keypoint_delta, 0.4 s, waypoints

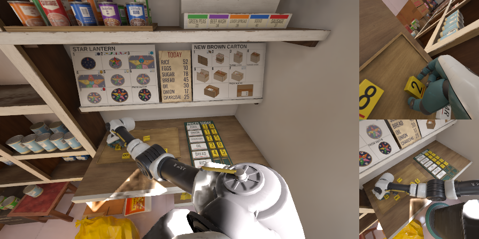R -399 636 482, -5 98 17, -98 -2 -17, 26, tips 15 18 124, 15 75 125, 7 44 74, -10 40 66, -22 39 59. Base. Head -45 40. Camera 660, 0 65 76, 100 0 0

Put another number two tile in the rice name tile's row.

R500500500495500499505500500t500505500i500495500m500500500r500501500l500500500 B500500500
